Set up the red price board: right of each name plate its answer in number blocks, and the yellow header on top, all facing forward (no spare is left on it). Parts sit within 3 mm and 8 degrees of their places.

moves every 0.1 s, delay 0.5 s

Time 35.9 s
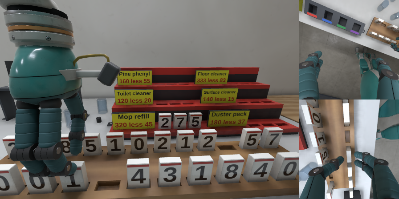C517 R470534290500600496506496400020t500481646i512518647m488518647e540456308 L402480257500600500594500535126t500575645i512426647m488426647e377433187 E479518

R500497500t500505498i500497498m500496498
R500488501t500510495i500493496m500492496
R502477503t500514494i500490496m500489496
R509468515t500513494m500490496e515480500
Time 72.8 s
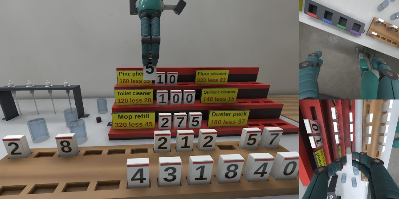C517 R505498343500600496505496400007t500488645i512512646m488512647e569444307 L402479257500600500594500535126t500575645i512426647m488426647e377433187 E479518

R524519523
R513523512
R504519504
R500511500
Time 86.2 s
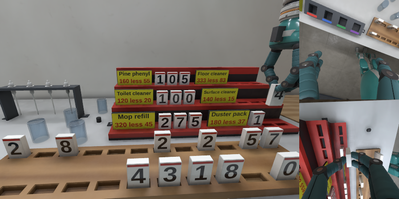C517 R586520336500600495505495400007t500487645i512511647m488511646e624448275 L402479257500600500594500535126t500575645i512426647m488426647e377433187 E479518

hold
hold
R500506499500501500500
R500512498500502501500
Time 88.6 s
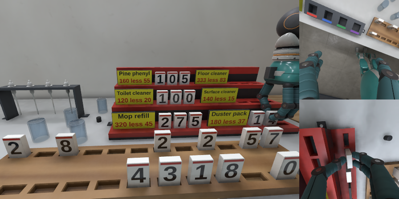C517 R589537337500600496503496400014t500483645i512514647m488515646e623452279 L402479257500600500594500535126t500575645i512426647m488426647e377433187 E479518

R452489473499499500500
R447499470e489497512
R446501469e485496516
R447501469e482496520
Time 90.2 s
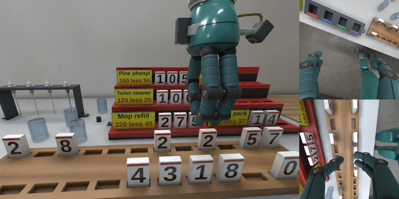C517 R515521296501600496506496400025t500478645i512520647m488521646e587446303 L402479257499600500594500535126t500575645i512426647m488426647e377433187 E479518

hold
hold
R500500500
hold
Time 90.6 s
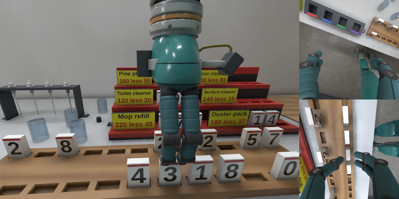C517 R507532291501600495505495400025t500478645i512520647m488521646e577451308 L402479257500600500594500535126t500575645i512426647m488426647e377433187 E479518

hold
R501505501501500500500t500505500i500495500m500495500
R501509501
R501509500t500505500i500495500
R500506501501500500500t500505500i500495500m500495500
R500504501t500505500i500495500m500495500
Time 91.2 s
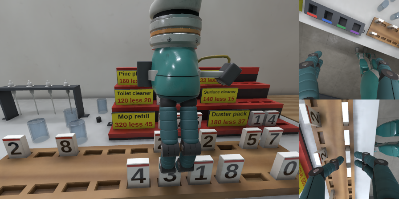C517 R507533291500600495505495400025t500478645i512520647m488521646e577452308 L402479257500600500594500535126t500575645i512426647m488426647e377433187 E479518

R500502500t500505500i500495500m500495500
Rt500501500i500499500m500495500
R500498500t500504498i500496498m500497499
R500488500t500509496i500493497m500494497
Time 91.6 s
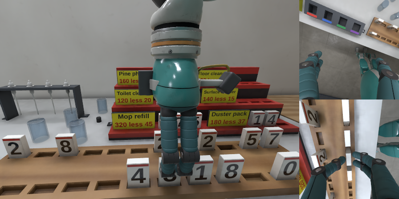C517 R508536292500600497505497400013t500484645i512515647m488515646e576454308 L402479257500600500594500535126t500575645i512426647m488426647e377433187 E479518

R502476501t500514494i500490496m500491496
R511463506
R523457513i500490496e532475484
R538465521m500491496e545480478
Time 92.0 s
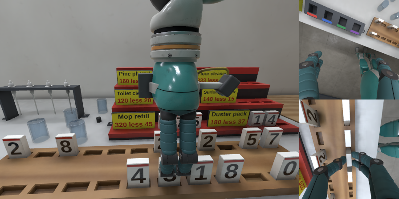C517 R508536292500600497505497400009t500486646i512512647m488512647e576454308 L402479257500600500594500535126t500575645i512426647m488426647e377433187 E479518

R549478526
R555486529
R556488530
R556489530
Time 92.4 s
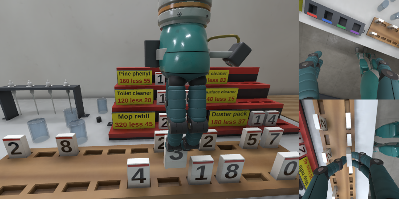C517 R513522294500600497505497400007t500488645i512512646m488512646e584446304 L402479257500600500594500535126t500575645i512426647m488426647e377433187 E479518

R556489529
R556489529500500499500
R556489530
R556489530
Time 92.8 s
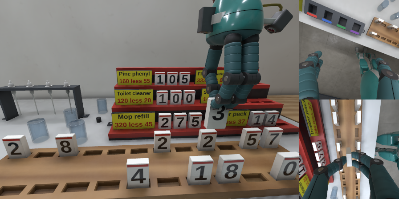C517 R535514306500600497505497400007t500488645i512512646m488512646e607444291 L402480257500600500594500535126t500575645i512426647m488426647e377433187 E479518

R556490529
R556494530
R555502529
R551516527
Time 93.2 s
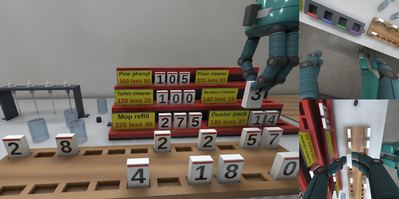C517 R560509319500600496505497400007t500488645i512512646m488512646e621445278 L402480257500600500594500535126t500575645i512426647m488426647e377433187 E479518

R544530523
R530539516
R517541508e496503506
R506534503e498503505
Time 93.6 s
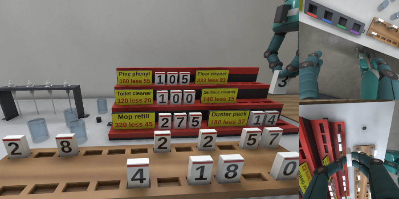C517 R585507331500600496505496400007t500488645i512512646m488512646e626446272 L402480257500600500594500535126t500575645i512426647m488426647e377433187 E479518

R501523501e498503504
R501514499e499502503
hold
hold
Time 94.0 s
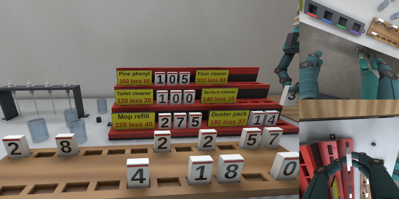C517 R599523338500600496505496400007t500488645i512512646m488512646e625449273 L402479257500600500594500535126t500575645i512426647m488426647e377433187 E479518

R499500500
hold
hold
R500505500500501500500
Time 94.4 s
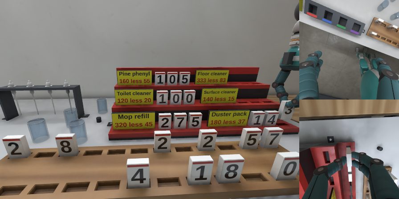C517 R599529339500600497505497400007t500488645i512512646m488512646e625450274 L402480257500600500594500535126t500575645i512426647m488426647e377433187 E479518

R500509500
R500510499
R500508500
R500508500
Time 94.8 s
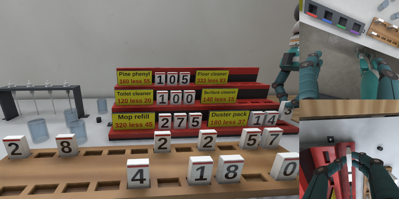C517 R599529339500600497505497400007t500488645i512512646m488512646e625450274 L402480257500600500594500535126t500575645i512426647m488426647e377433187 E479518

R500508500
R500508500
R500507500
hold
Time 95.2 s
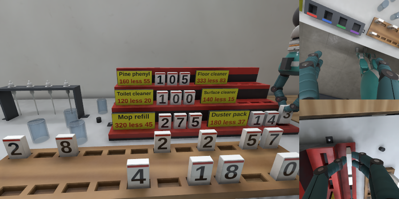C517 R599533338500600497504497400007t500488645i512512646m488512646e625451275 L402480257500600500594500535126t500575645i512426647m488426647e377433187 E479518

R500501500
hold
hold
Rt500506497i500495498m500495498
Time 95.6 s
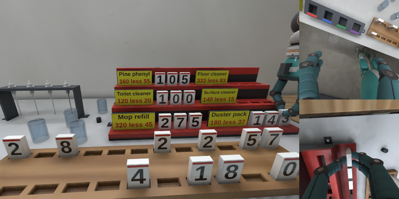C517 R599536339500600497504497400007t500488645i512512646m488512646e624451276 L402480257500600500594500535126t500575645i512426647m488426647e377433187 E479518

R500501500t500499500i500499500m500499500
R500501499t500499500i500502500m500501500
R500500499t500498500i500503500m500503500
R500497499t500497500i500504500m500504500
R500491498t500493500i500507500m500507500
R499477499
R498464499
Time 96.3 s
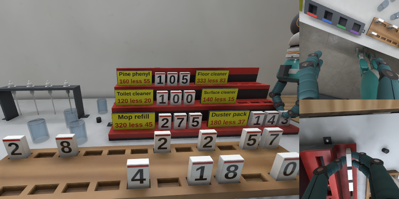C517 R599537338500600497504497400010t500486646i512512647m488512647e624451276 L402480257500600500594500535126t500575645i512426647m488426647e377433187 E479518

R493451497
R485444492
R472449484
R460462477
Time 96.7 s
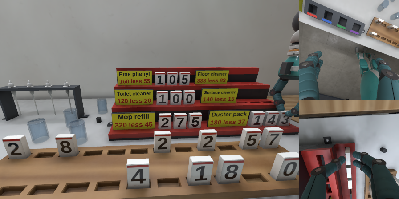C517 R599532338500600497504497400022t500480646i512519647m488519646e625450274 L402480257500600500594500535126t500575645i512426647m488426647e377433187 E479518

R451481472
R446496469499500501500
R443505467
R443508467e486496517
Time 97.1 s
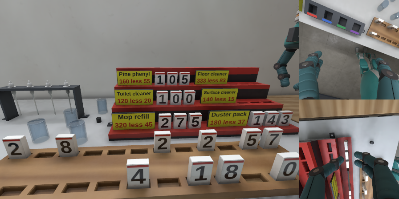C517 R592510334500600497505497400025t500479646i512520647m488520647e627447270 L402480257500600500594500535126t500575645i512426647m488426647e377433187 E479518

R443509467
R444509467
R445513467
R446516468e466497532
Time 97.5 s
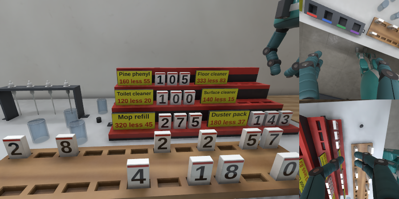C517 R569506321500600497505497400025t500479646i512520647m488520647e624446273 L402480257500600500594500535126t500575645i512426647m488426647e377433187 E479518

R447520469
R450525471
R460531476
R472534483499499501500
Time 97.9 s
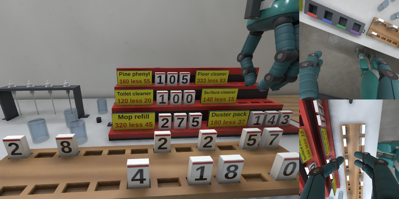C517 R545511307500600497505497400025t500479646i512520647m488520647e615444285 L402480257499600500594500535126t500575645i512426647m488426647e377433187 E479518

R486530491
R495523497500500500500
R499513499
R500505500
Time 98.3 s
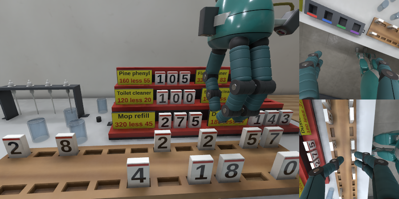C517 R524521295501600497505497400025t500479646i512520647m488520647e596446299 L402479257500600500594500535126t500575645i512426647m488426647e377433187 E479518

hold
hold
hold
R501507500t500505500i500495500m500495500e499500500
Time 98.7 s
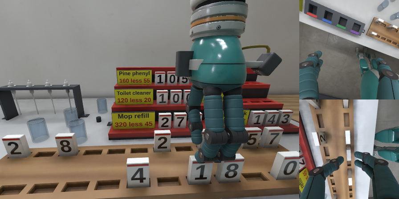C517 R520531292501600496505496400025t500479646i512520647m488520647e590451303 L402479257499600500594500535126t500575645i512426647m488426647e377433187 E479518

R501514500501500500500
R501513500t500505500i500495500m500495500
R501510499t500505500i500495500m500495500
R500505500t500505500i500495500m500495500
Rt500505500i500495500m500495500
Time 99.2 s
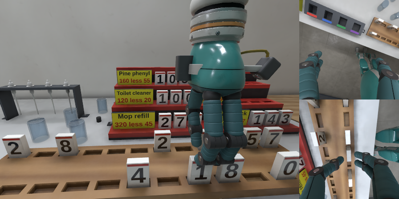C517 R520533292500600496505496400023t500480646i512520647m488519647e590451304 L402479257500600500594500535126t500575645i512426647m488426647e377433187 E479518

Rt500501500i500497500m500498500
R500497500t500505497i500496498m500497498
R500488500t500510496i500493497m500493497
R501477502t500514494i500490496m500490496
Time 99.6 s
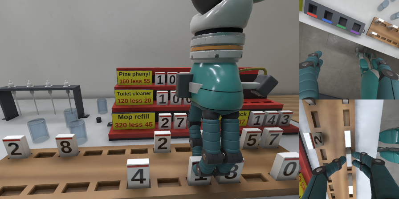C517 R520537292500600497505497400010t500486646i512513647m488513647e589454304 L402480257500600500594500535126t500575645i512426647m488426647e377433187 E479518

R509465511
R518458521i500490496m500490496
R529463532
R536473539
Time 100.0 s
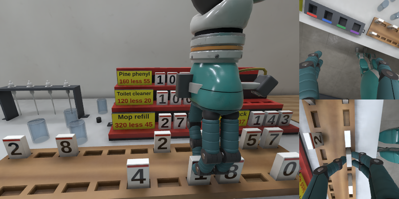C517 R520535292500600497505497400008t500487645i512512647m488512646e590453304 L402480257500600500594500535126t500575645i512426647m488426647e377433187 E479518

R540480543
R541486545e524497481
R542490546
R542492546
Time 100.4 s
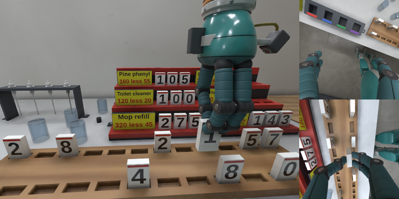C517 R528519301500600497505497400007t500488645i512512647m488512646e600446297 L402480257500600500594500535126t500575645i512426647m488426647e377433187 E479518

R542493547
R542495546500501499500
R542496546
R541498544
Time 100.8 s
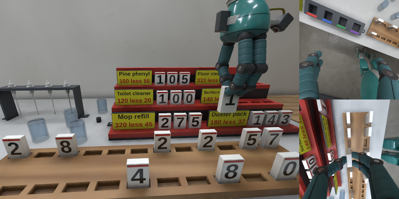C517 R546512319500600496505496400007t500488645i512512647m488512646e611445288 L402479257500600500594500535126t500575645i512426647m488426647e377433187 E479518

R535505538e495504506
R528512531e492504509
R516517519
R506517507
